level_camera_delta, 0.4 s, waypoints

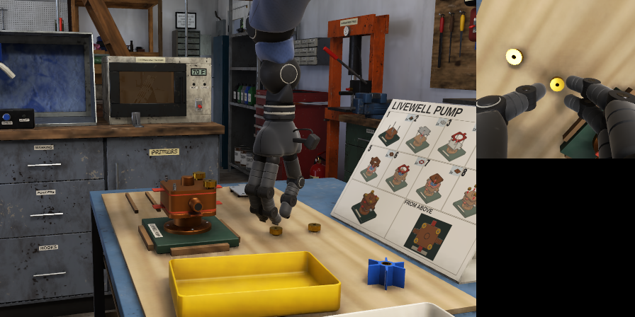R 79 273 1049, 0 100 0, -66 0 -75, 27, tips 0 -26 176, 15 24 178, -15 24 178. Base. Camera 331, 0 16 99, 100 -1 0

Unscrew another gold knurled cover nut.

R489458502501547500500t500501500i500500500m500500500 B500500500
